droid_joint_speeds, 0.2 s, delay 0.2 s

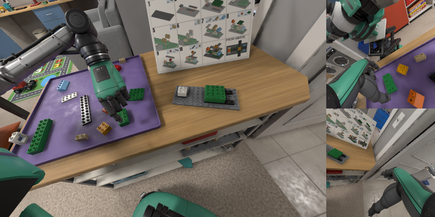R joints 93 86 -16 130 -80 107 -136, 390 -303 278, 0 0 -100, 100 -1 0, 96, tips 15 -12 123, 21 106 124, 4 106 125, -13 107 122, -28 104 102. L joints 78 78 -49 115 126 -107 -93, 384 283 66, -1 0 -100, 74 67 0, 52, tips 14 -1 124, 15 -92 125, 6 -43 74, -10 -40 66, -21 -39 59. Torso joints 87. Base. Camera 233 32 347, 53 30 -79, 34 -93 -13

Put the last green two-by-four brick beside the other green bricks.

[0.00, -0.01, 0.00, 0.00, 0.00, 0.01, 0.00, 0.00, 0.000, 0.000, 0.000, 0.000, 0.000, 0.000, 0.000, 0.000, 0.000, 0.000, 0.000, 0.000, 0.000, 0.000, 0.000, -0.01, 0.01, 0.00, 0.01, 0.00, 0.01, -0.01, 0.46, 0.000, 0.000, 0.000, 0.000, 0.000, 0.000, 0.000, 0.000, 0.000, 0.000, 0.000, 0.000, 0.000, 0.000, 0.000, 0.000, 0.000, 0.000, 0.00]
